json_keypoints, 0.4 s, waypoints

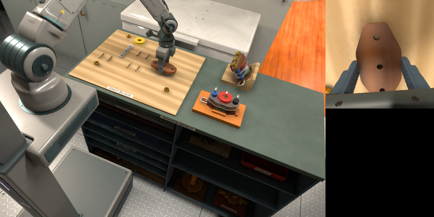R 544 -245 849, 0 -1 -100, 100 -3 0, 64. Base. Camera -315 -535 1585, 62 20 -76, 38 -92 7
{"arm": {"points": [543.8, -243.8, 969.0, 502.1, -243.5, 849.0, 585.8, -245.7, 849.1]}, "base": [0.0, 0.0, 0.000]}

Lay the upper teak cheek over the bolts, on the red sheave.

{"arm": {"points": [500.7, -363.5, 1041.6, 463.8, -363.3, 921.6, 537.5, -365.3, 921.6]}}
